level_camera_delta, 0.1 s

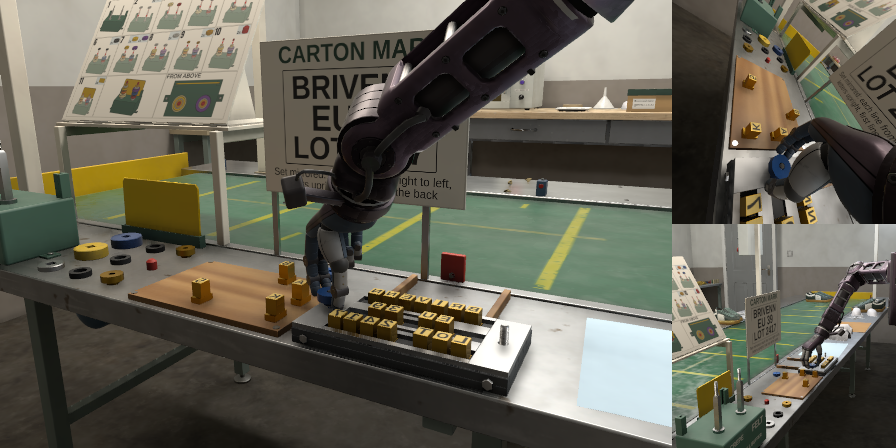R -10 211 542, 0 100 0, -37 0 93, 33, tips 12 16 105, 20 62 106, 6 62 105, -8 34 55, -18 33 50. Base. Camera 242, 0 24 97, 100 1 0

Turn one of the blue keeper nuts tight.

R501499502501479501501t500500500i500500500m500500500r500500500l500500500
